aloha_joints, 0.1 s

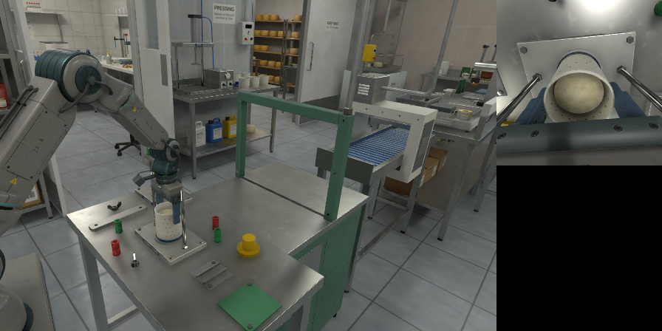R joints -24 38 4 100 -3 42 20, 527 238 103, 0 1 -100, -15 99 1, 83. Torso joints 534. Base. Camera 196 -613 663, 55 73 -40, 81 -59 4
[-0.419, 0.659, 0.065, 1.753, -0.047, 0.733, 0.352, 0.75, 0.534, 0.000, 0.000, 0.000]

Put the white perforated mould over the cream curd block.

[-0.420, 0.677, 0.063, 1.760, -0.049, 0.705, 0.352, 0.72, 0.534, 0.000, 0.000, 0.000]
